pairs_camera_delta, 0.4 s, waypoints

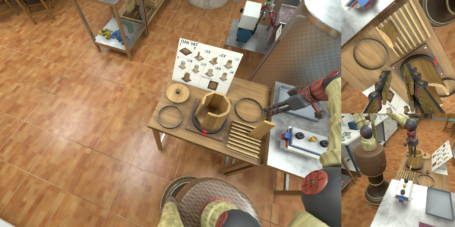R 475 -20 737, -15 26 95, -81 52 -27, 27. Base. Camera 1760, 0 -44 -90

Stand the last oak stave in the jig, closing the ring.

position x=+37 y=+14 z=-6 rotation rx=-7.2 ry=-6.7 rz=-23.8 | base forward=+0 left=+0 turn_left=+0.0
